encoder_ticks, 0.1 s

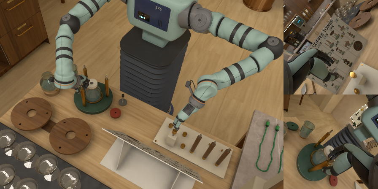R joints 73 26 -68 54 155 -142 -84, 473 -133 167, -1 0 -100, -100 -5 1, 32, tips 13 17 105, 18 62 105, 3 62 106. L joints 37 98 -51 123 73 -44 54, 421 358 230, 0 0 -100, -98 21 0, 30, tips 10 -18 104, 17 -61 106, 3 -61 105. Torso joints 310. Base. Camera 1005 438 1115, -56 -26 -79, -51 85 8
2881,2348,1270,2662,3816,429,1090,32,13,17,105,18,62,105,3,62,106,2471,3164,1464,3452,2882,1551,2658,30,10,-18,104,17,-61,106,3,-61,105,310,0,0,2048

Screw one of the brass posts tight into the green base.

2865,2332,1282,2641,3781,438,1068,32,13,17,105,18,62,105,3,62,106,2471,3164,1464,3452,2882,1552,2658,30,10,-18,104,17,-61,106,4,-61,106,310,0,0,2048
